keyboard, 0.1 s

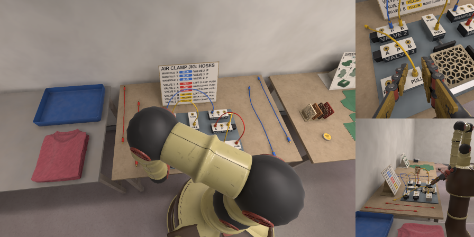R -34 928 364, 16 70 69, 98 0 -21, 29. Base. Camera 1108, 0 86 51, 100 0 0

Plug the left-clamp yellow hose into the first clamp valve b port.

> a1 r17 w13 k2 e6 j1
